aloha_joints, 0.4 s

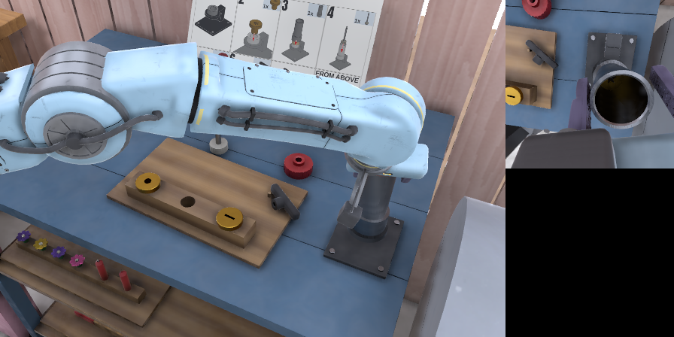R joints 24 70 3 37 5 79 -106, 779 -203 977, 31 38 -87, 78 -62 0, 60. Torso joints 584. Camera 385 -581 1483, 34 63 -69, 87 -48 -1
[0.411, 1.216, 0.049, 0.646, 0.094, 1.383, -1.856, 0.84, 0.584]

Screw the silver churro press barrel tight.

[0.408, 1.198, 0.048, 0.691, 0.122, 1.313, -1.782, 0.16, 0.584]
